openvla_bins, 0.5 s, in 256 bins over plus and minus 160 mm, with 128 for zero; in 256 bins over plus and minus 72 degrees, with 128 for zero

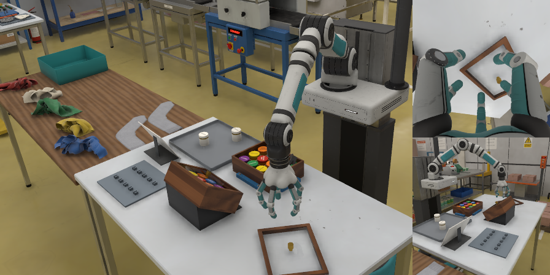R 240 218 1515, 10 90 41, 3 41 -91, 92, tips 0 -59 147, 47 -15 147, 30 41 147, -30 42 147, -47 -16 147. Base. Camera 1044, -10 -87 -48

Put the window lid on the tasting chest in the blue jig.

137 165 84 134 127 128 82 128 141 128 114 132 128 120 116 128 136 116 128 142 133 128 128 128 128
